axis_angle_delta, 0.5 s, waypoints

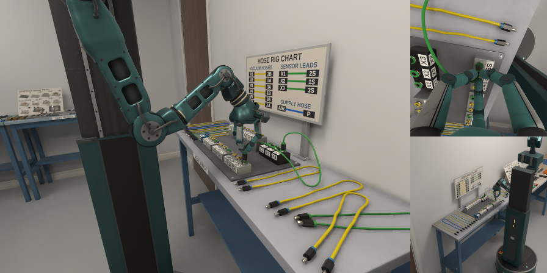R 41 397 975, -2 2 -100, -33 -94 -1, 6, tips 0 -11 153, 9 5 153, -10 6 152. Base. Camera 630 72 1230, -91 29 -30, 32 95 -6

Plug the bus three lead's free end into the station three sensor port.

position: 0.1 -0.1 -0.5; rotation: -0.85 -0.51 -0.16 0.8; gripper: 0.0; thumb: 0.0 1.6 -0.9; index: -1.9 -1.2 -1.4; middle: 1.9 -1.1 -1.3
base: 0.0 0.0 0.0
